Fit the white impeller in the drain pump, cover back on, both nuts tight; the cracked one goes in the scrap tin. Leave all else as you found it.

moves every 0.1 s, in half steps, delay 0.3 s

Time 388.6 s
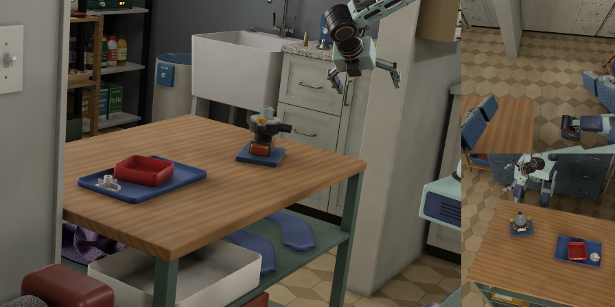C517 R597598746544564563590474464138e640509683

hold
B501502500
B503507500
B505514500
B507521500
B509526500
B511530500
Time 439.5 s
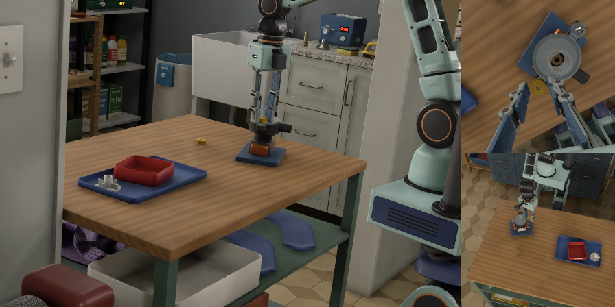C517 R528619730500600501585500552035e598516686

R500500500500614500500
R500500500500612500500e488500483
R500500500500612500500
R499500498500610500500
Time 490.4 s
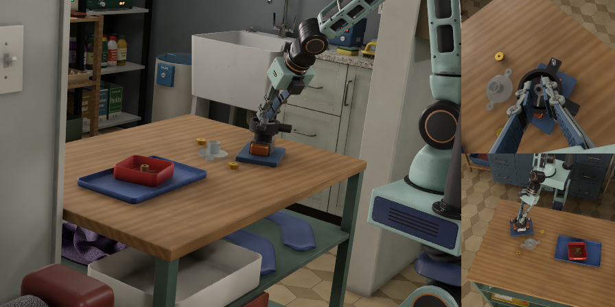C517 R532620742471582550587500550016e610509671

hold
R501522502
R501514502
R500504500
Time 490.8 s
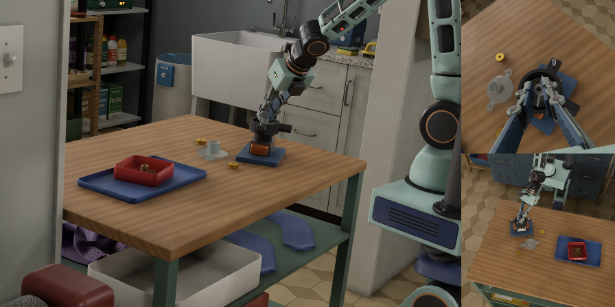C517 R532621742470581551587500550016e610509671

R500498500
R500496500
hold
R500496500
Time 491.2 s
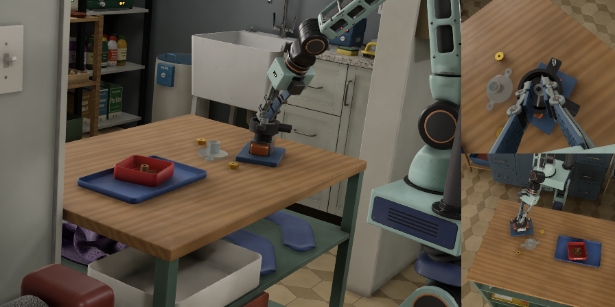C517 R532621742471582550587500550016e611509671

hold
R500496500500500500517
hold
hold
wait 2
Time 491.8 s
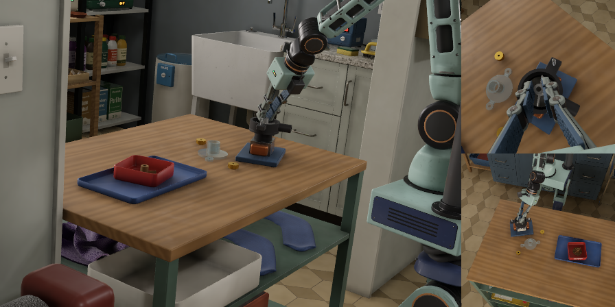C517 R532621742472582549587500550016e611509671

hold
R500500500
R500488500
R500474500
R496460499
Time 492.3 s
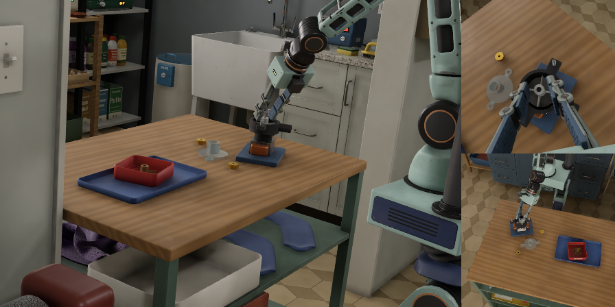C517 R532620742472582550587500550033e611509671

R483456499500498500515
R454468494
R427488488500498500500
R407508486500496500500
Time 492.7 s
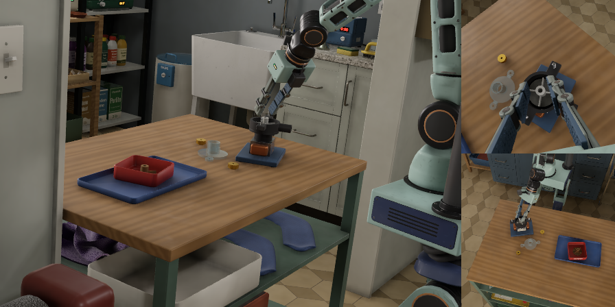C517 R531615742472582550587500550033e614508669

R403520487500496500500
R410532489500496500500e425526522
R421538490500496500500e430526517
R447542492501496502500e447522511
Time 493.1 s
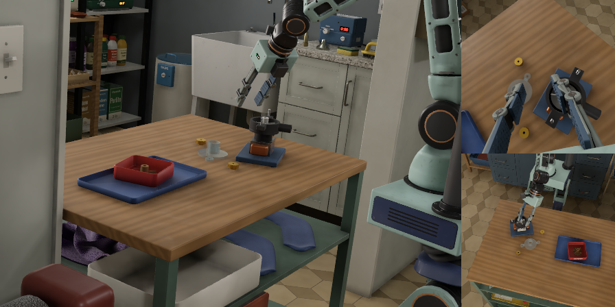C517 R517611740471582549586500551048e606510673

R474548498501496502500
R493560498
R500570500500496500500
R500558500
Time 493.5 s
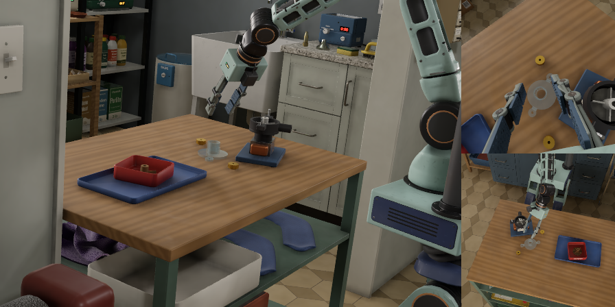C517 R501619738470583548585500553048e592516677

R501540502
R499518498
R502506499
hold
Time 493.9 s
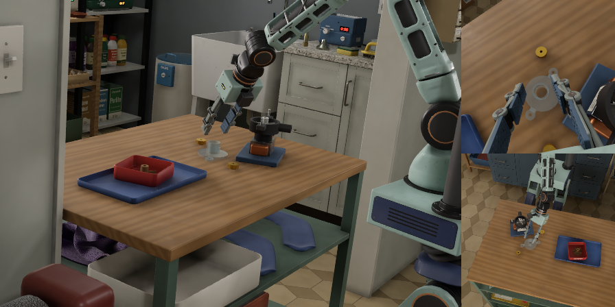C517 R500632738469583547583500555048e585519678

hold
R500510500
R500522500498500501500
R500530500
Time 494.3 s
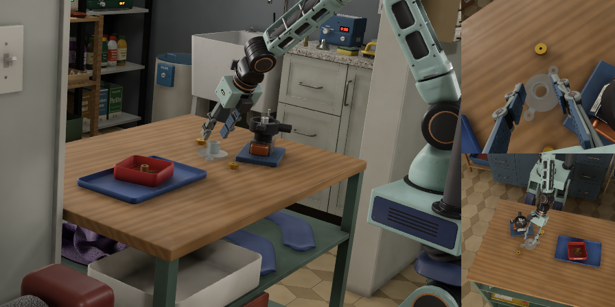C517 R500635738469583547583500556048e583520678

R501528502
R500526500
R500522500
R500512500
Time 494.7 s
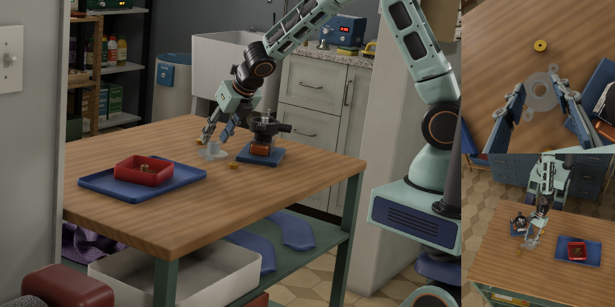C517 R500639738469583546583500556048e581522679

hold
hold
R500500500500500500474
hold
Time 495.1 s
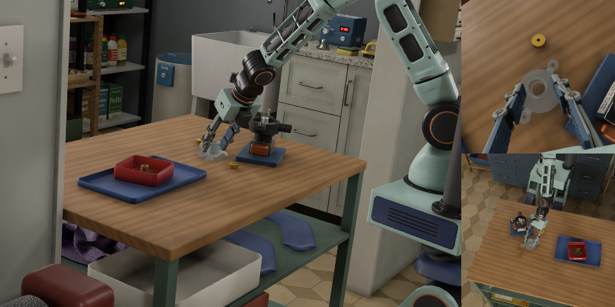C517 R500643738469583546583500556048e578523678

hold
hold
hold
hold
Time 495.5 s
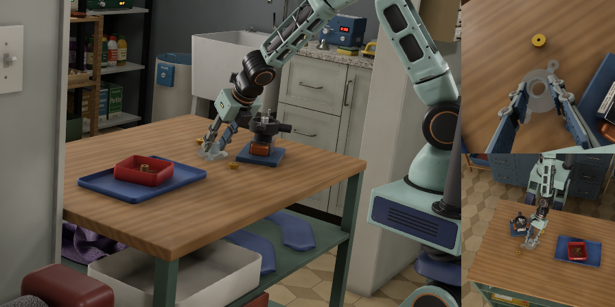C517 R500643738468583546583501556033e578523678

hold
hold
R500486500
R500470500
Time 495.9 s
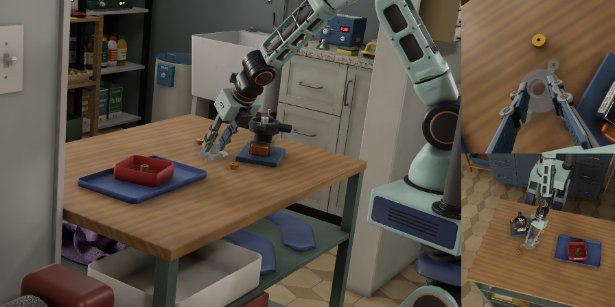C517 R500643738469583546583500556032e578523678

R500442500
R502418499500502500500
R506402500500504500500
R513402502500504500500
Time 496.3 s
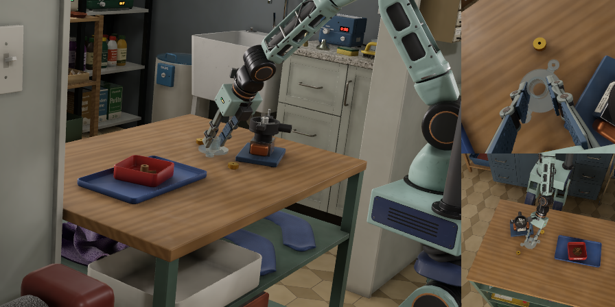C517 R500639738469583546583500556032e580522678

R533410506500504500500
R559424508500504500500
R583446509500504500500
R594468511499506498500
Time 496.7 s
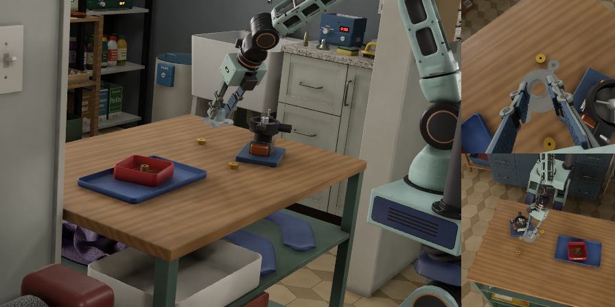C517 R502618738469583547584501554032e592516678

R595488513499506498500
R588502513
R562512509
R535516505499502498500
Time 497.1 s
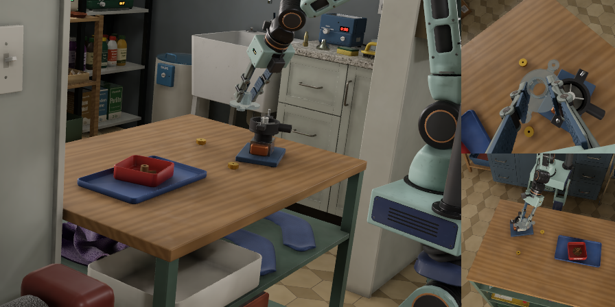C517 R517608740471583548586501551032e608510672

R515510501
R504504501
hold
hold
